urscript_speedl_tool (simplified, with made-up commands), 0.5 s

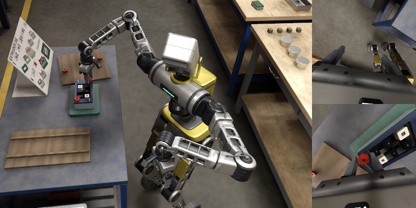R -307 1221 1399, 0 100 0, -30 0 -95, 39. L 87 1139 740, 0 100 -1, -38 1 93, 110. Base. Camera 1320, 4 71 71, 100 -6 0

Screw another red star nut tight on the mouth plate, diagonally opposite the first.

right: speedl(in_tool([0.000, 0.000, 0.000, 0.00, 0.00, -2.24]), a=5)
right: rq_move(165)
left: speedl(in_tool([0.000, 0.000, 0.000, 0.00, 0.00, 0.00]), a=5)
left: rq_move(1)
set_base([0.000, 0.000, 0.000])
